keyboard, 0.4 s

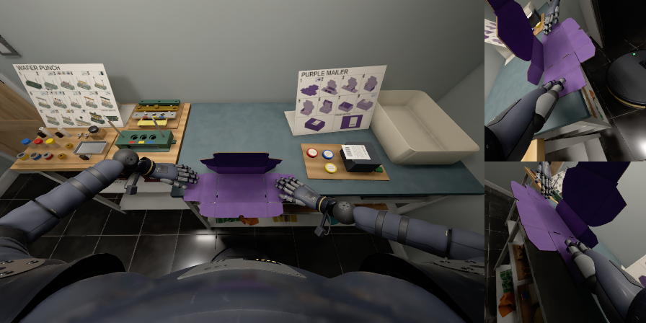R 215 701 251, -20 96 20, -69 -28 67, 27, tips 55 104 74, 26 141 99, 4 152 103, -18 143 99, -40 123 85. L -300 661 305, -11 99 -2, -97 -12 -21, 29, tips 56 -104 74, 27 -144 97, 3 -152 103, -18 -145 97, -40 -122 85. Base. Head 0 57. Camera 1546, 0 84 54, 100 0 0

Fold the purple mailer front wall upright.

R> a27 r56 s8 i1 e7 z2 index 1 3 -2 middle 0 5 -5 ring 1 2 -2 L> d27 r40 s19 i4 e3 l2 middle 1 -3 -3
